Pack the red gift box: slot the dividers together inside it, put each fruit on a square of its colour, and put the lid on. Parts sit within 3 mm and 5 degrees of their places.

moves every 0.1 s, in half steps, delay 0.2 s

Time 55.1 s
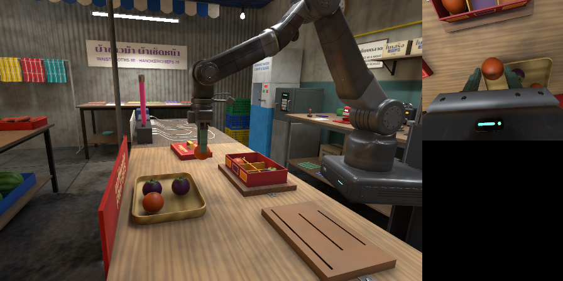C513 R501547431499600499520500402050e576433431

R608500531501496498500
R610498532500494500500
R610498530500494500500
R604502528500494500500
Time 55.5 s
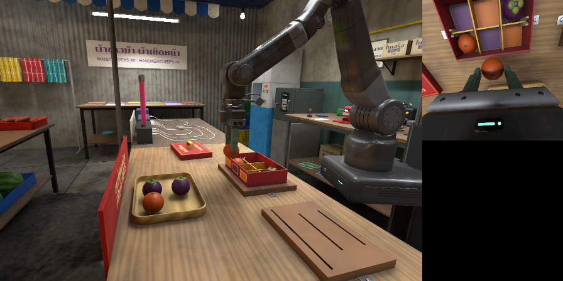C513 R522547436500600500523500403050e591423435

R583508522501496498500
R560512516501498498500
R531510508
hold
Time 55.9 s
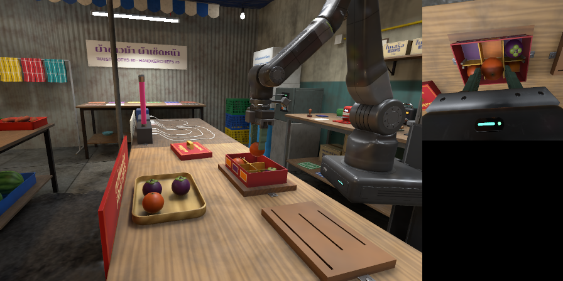C513 R543549442500600500527500404050e601418438

hold
hold
hold
hold
